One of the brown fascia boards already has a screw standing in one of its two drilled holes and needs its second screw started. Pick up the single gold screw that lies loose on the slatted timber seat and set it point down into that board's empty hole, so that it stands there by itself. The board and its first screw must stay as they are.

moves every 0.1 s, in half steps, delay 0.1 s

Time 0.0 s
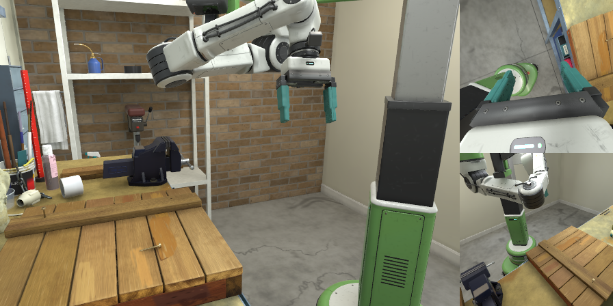C515 R545528419503593464402496481094e466498456

hold
R491510497501506502500
R473526490501516502489
R454544481499526504500e477508526
R436556477498534507479e471502535
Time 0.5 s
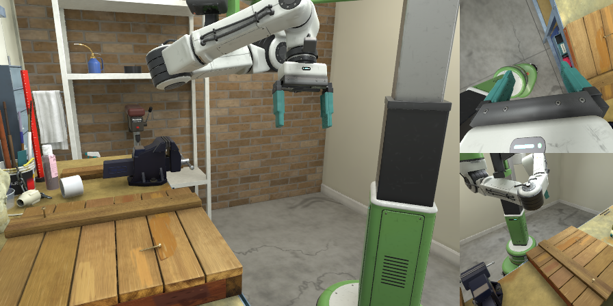C515 R541532417499593464401495489094e465499457

R421562471498540507500e469502540
R408566465496544508470e473498538
R399566462494546508500e476502537
R395562461490546509477e482516535
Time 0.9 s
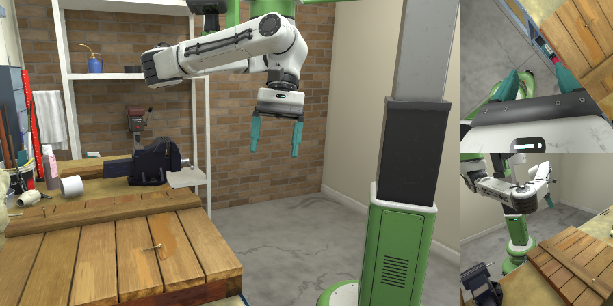C515 R523546410483592465402490519070e459500465

R393558462489548510500
R392556460487548511484
R394556459484548509500
R394556459482550510487
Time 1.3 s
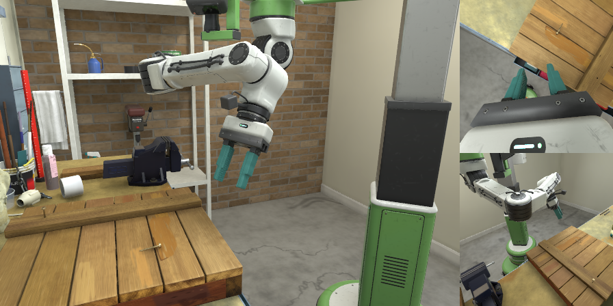C515 R500559402465587466416486553040e456504472

R397554462479552513500
R404554464475552514500e508520493
R421550471475546513500e511506484
R440542478477540512500e513494475
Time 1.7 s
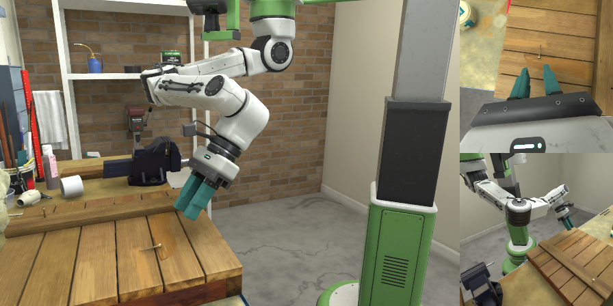C515 R478571394445578471444491582029e456510474

R464532487480530509500e513492475
R480522492485520507500e510494480
R490510495490512503500e508498487
hold
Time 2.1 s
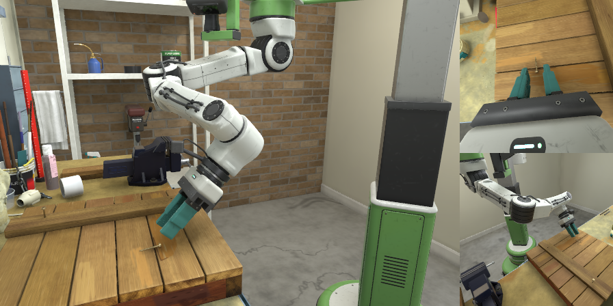C515 R471577392435571473461499592029e459509469

R500500500
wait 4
R500500500
R497504499
R495506497
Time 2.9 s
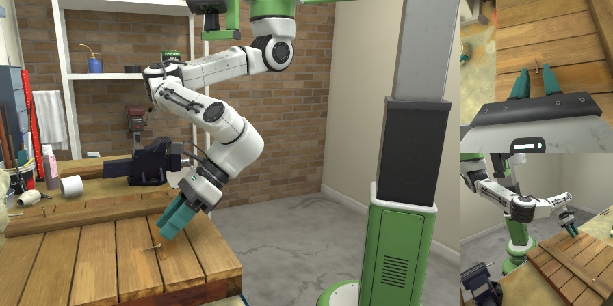C515 R470577391435571473462501593029e459509469

R493508498
R493508498
R493508498
R495508497503500501500
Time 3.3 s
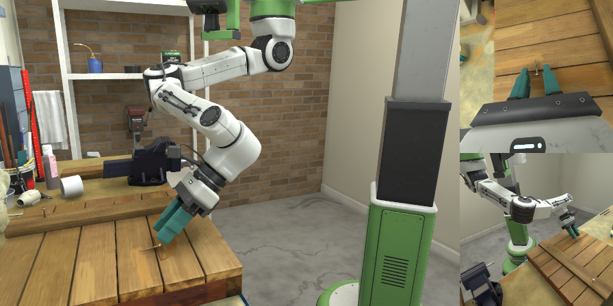C515 R468579391435571473462500593029e459510469

R495508497
R495510497500498500500
R496510499
R497508499
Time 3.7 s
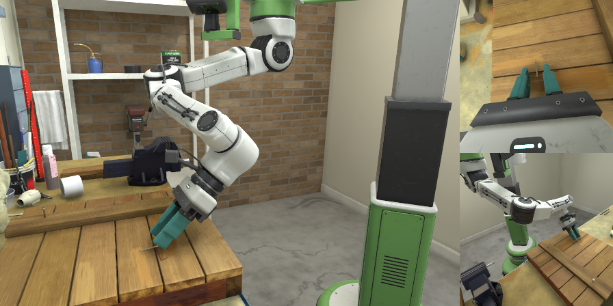C515 R467581390434571473462499592029e459511469

R499506498
R499506498
R498504501
R498504501
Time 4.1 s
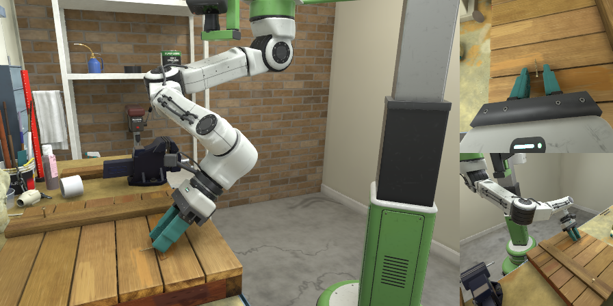C515 R467583390435571473462500592029e460512469

R500504500
R500500500
hold
hold
hold
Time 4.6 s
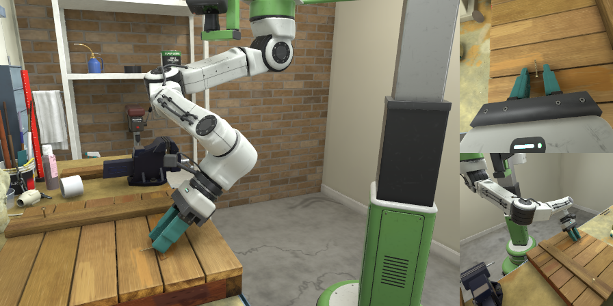C515 R467583390435571473462500592029e460512469

hold
hold
R500500500500500500471
hold
hold
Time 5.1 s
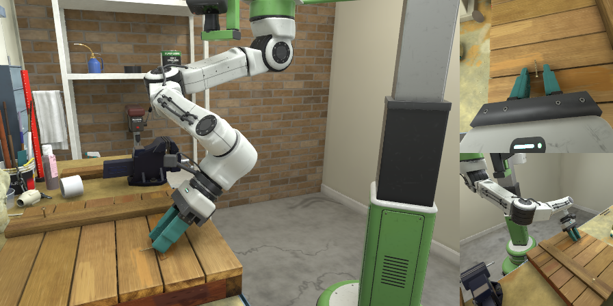C515 R467583390435571473462500592029e460512469

hold
hold
hold
hold
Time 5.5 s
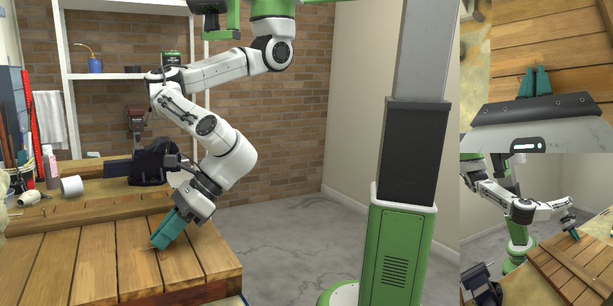C515 R467583390435571473462500592009e460512469

hold
hold
hold
R501488502
R501476504503498501500
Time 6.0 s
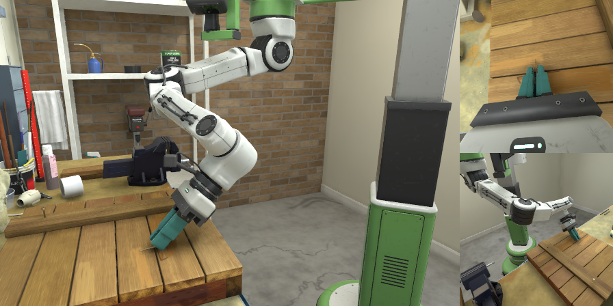C515 R467583390435571473462500592009e460512469

R500470506512484504500
R501470508523468507500
R500470513533454510500
R502472518540444514500e478444518
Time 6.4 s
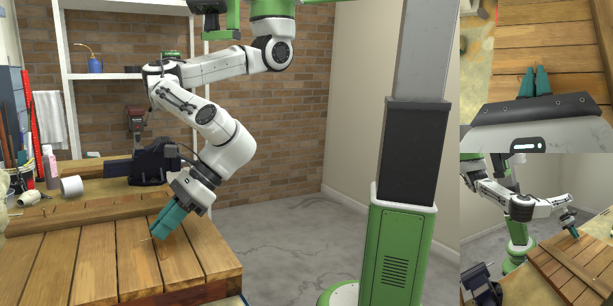C515 R467578391436571472451491587009e457506470

R500474525541440516500e477470533
R499474530541438516500e475480544
R500476532540438519500e475482546
R500478534538438521500e476474544
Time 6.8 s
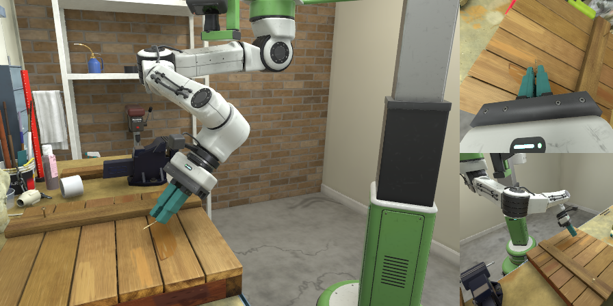C515 R467572396441574466423462551009e453498476

R500482538538438521500e478468543
R499484542537436522500e480462547
R497486543535436522500e483452544
R498488545535436522500
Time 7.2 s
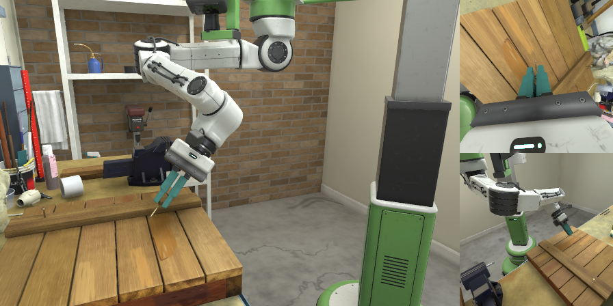C515 R467568404447575461419442499009e448492486

R498488545533436525500
R499488547532436525500
R499494547532436525500
R499496547530436528500e506424519
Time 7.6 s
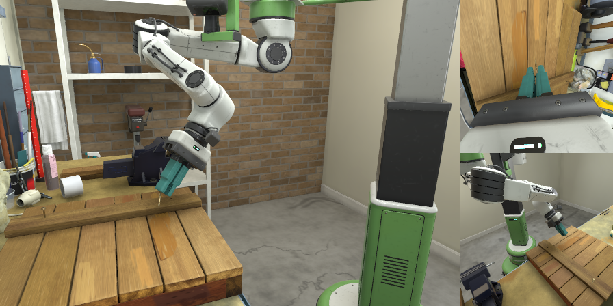C515 R466565414453576455444435449009e447477493

R500496546528436529500e507434521
R499498547528436529500e502460537
R499502547526436529500e492490559
R499500542525436530500e486508574
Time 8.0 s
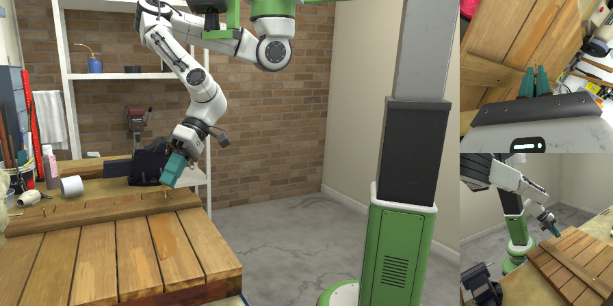C515 R466565424460577451490443419009e447465499

R500502540523436532500e490504564
R498504539521434533500e495506563
R499506536519434534500e495514569
R500508534519434534500e496520571
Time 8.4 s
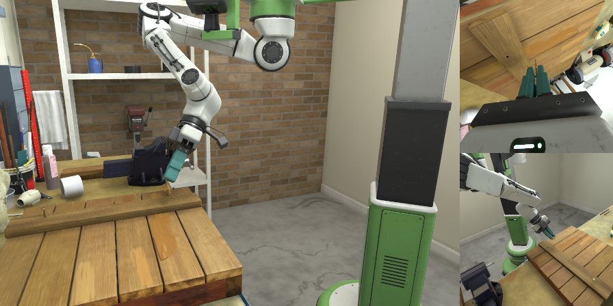C515 R466565433466577446542461418009e446466513

R501508529518436536500e498522564
R502510525516436535500e500518559
R502510518513442532500e502514546
R500510513511452526500e503508528
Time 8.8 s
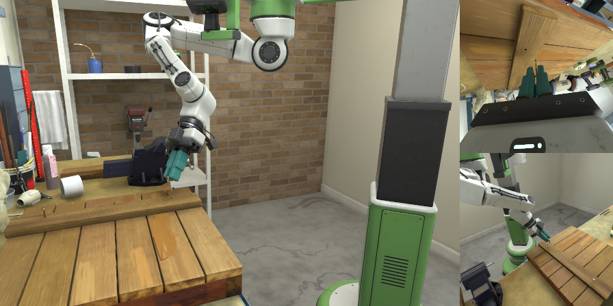C515 R466567440473577442583487445009e445470527

R501512510506470517500e502514518
R501514508503488510500e499524515
R500510506e499518509
R501504502e499504503
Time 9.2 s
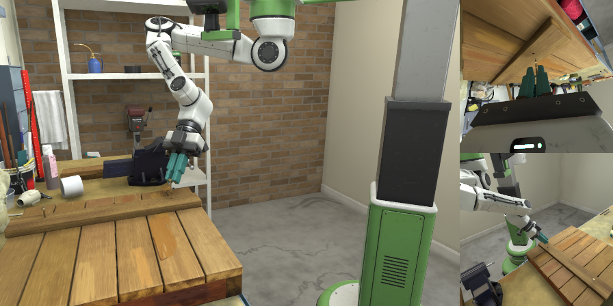C515 R466570442477577440594502466009e445473532

Re500502500
hold
hold
hold
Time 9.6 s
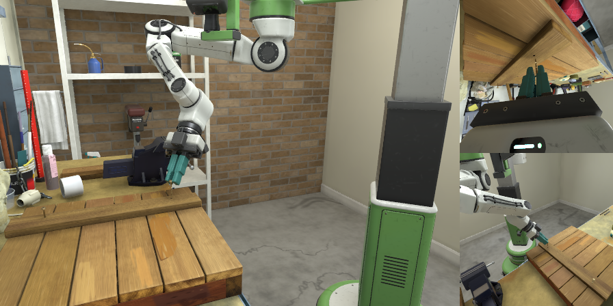C515 R466571442476577440594503466009e445474533

hold
R498502501500498500500
R496504501e501514510
R496506499e500524519
R499508498e499524515
R500508500e501522508
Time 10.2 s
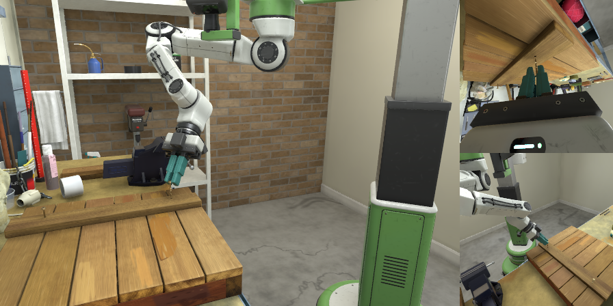C515 R466572442477577440594503467009e445476535

R500506500e499512504
R500506500
R500508500
R500510500
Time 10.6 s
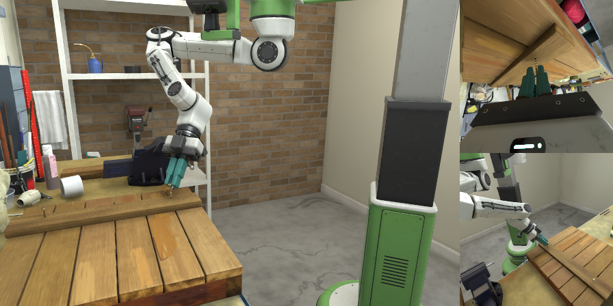C515 R466573442477577440594502467009e445479536

R500510500
R502510499
R502510499e501524508
R500508500e502528512
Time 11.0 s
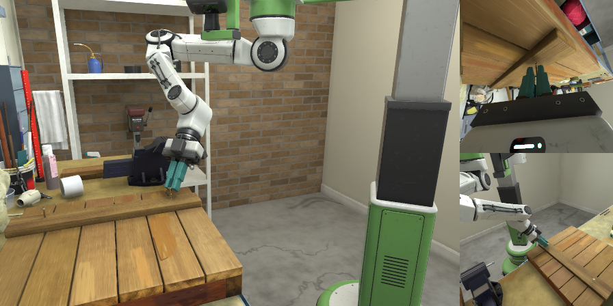C515 R465575442477577440594503467009e445482536

R500506500e502522514
R500504500e500520513
Re499510504
hold
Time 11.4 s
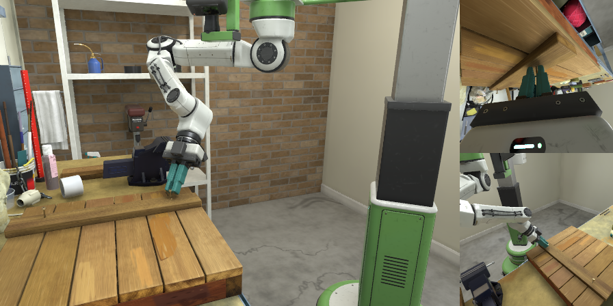C515 R466577442477577440594503467009e445487539

hold
R501500502500500500517
hold
hold
hold
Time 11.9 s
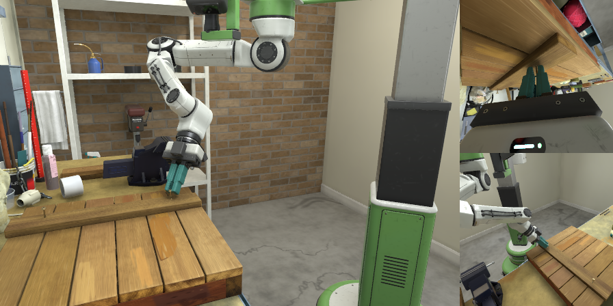C515 R466577442477577440594503467009e445487539

hold
hold
R500496500500500500540
R504482507500500500540
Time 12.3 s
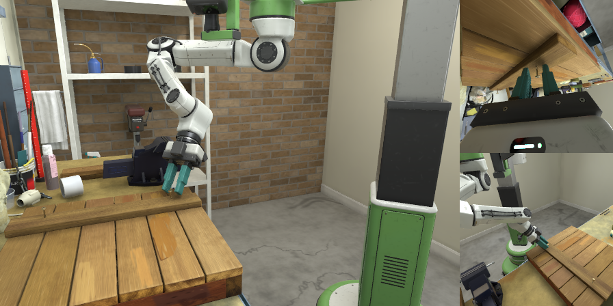C515 R466577442477577440594503467030e446487539

R507466515500500500540
R507446523500500500540
R511432526500500500540
R511428528500500500532
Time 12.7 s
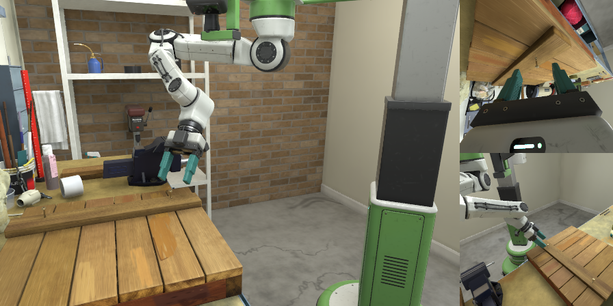C515 R467568446477577440594503467066e447480542

R511434528e523440539
R509446522e522464541
R508460516e518474530
R502478508
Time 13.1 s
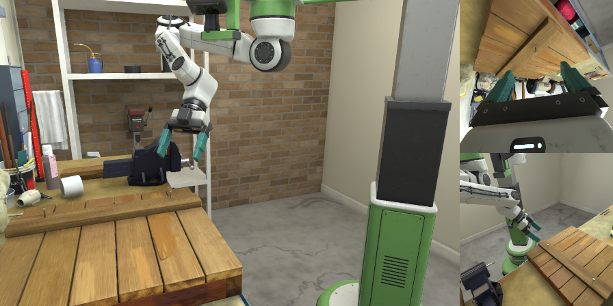C515 R469555451477577440594503467094e451468549

hold
hold
hold
hold
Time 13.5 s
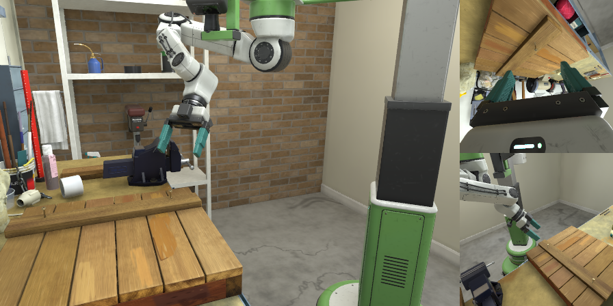C515 R469554452477577440594503467094e453465551

hold
hold
hold
hold
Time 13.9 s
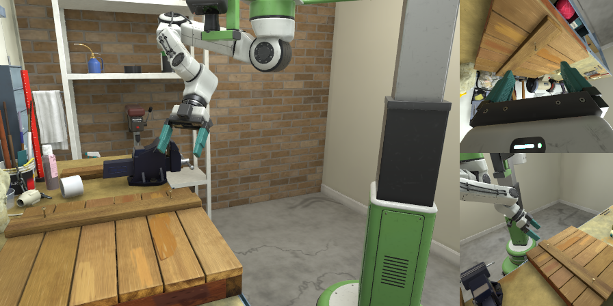C515 R469554452477577440594503467094e453465551

hold
hold
hold
hold
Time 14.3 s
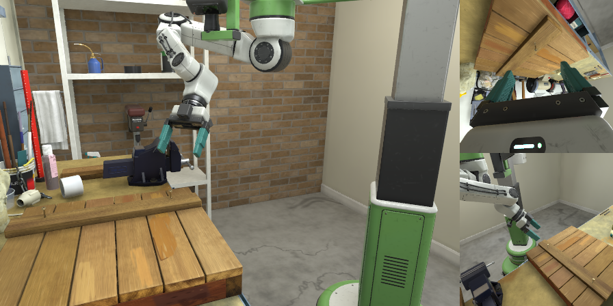C515 R469554452477577440594503467094e453465551

done
